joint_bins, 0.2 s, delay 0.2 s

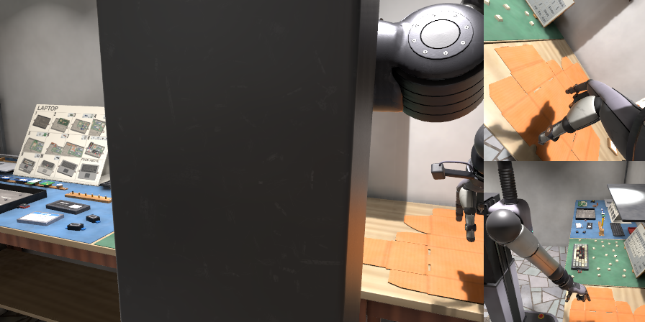R joints 144 49 -6 135 7 29 -62, 393 -221 127, 0 0 -100, 98 17 0, 61, tips 13 -11 103, 13 89 104, 5 37 63, -9 34 56. Torso joints 806. Base. Camera -446 -179 421, 87 43 -22, 44 -90 -1

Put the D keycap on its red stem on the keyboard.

129 129 127 128 127 128 128 193 128 128 128 128 128 128 128 128 128 128 128 128 128 132 173 129
